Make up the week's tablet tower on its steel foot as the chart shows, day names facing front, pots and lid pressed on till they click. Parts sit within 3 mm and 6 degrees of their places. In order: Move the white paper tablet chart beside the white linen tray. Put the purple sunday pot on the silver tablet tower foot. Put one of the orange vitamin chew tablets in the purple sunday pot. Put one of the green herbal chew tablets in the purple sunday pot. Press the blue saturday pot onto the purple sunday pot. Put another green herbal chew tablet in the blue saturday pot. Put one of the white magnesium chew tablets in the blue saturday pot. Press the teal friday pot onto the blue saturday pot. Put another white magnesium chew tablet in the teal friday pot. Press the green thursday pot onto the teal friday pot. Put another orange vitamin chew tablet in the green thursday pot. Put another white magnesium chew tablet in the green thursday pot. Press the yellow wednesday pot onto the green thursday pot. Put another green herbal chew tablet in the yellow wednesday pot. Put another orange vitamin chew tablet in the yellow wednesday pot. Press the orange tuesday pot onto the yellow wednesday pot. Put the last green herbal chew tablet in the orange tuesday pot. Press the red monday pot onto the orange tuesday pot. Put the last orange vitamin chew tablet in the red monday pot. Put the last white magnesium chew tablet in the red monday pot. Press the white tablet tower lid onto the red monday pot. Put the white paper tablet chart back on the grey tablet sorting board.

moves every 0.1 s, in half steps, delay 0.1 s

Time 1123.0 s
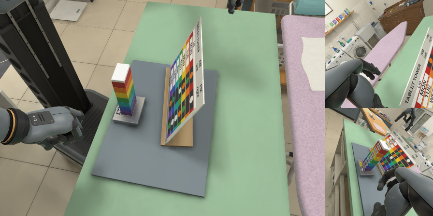C556 R436630323500600500582500557014t518525608i526568609m506544575r487540567e342542321 L528598403500600500419500558090t516506624i528400625m506400625r487460567e492578503

hold
hold
hold
hold
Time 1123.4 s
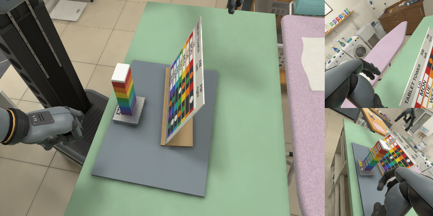C556 R436630323500600500582500557014t518525608i526568609m506544575r487540567e342542321 L528598403500600500419500558090t516506624i528400625m506400625r487460567e492578503

hold
hold
hold
hold
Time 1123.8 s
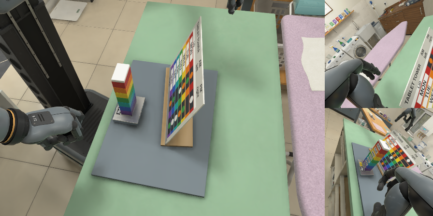C556 R436630322500600500582500557014t518525608i526568609m506544575r487540567e342542321 L528598403500600500419500558090t516506624i528400625m506400625r487460567e492578503

done
